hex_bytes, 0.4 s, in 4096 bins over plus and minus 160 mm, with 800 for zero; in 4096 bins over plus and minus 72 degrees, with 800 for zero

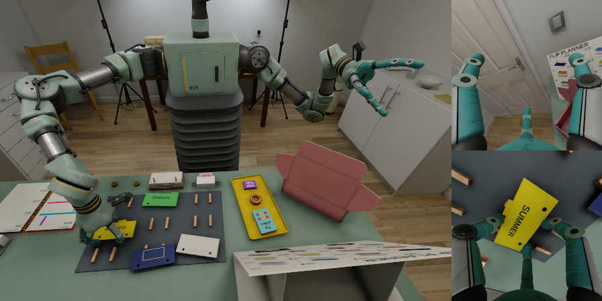R -352 610 323, 0 100 0, 10 0 -99, 64, tips 0 -50 146, 30 19 148, -30 19 148. L 441 233 534, 29 7 -96, -95 -7 -29, 142, tips 0 82 147, 71 -41 147, -71 -41 147. Base. Camera 627, 1 64 77, 100 -1 0

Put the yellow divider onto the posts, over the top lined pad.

807803703800800800A7F800800800800800800800800800800800800800800800000800800800800800800800800800800800800
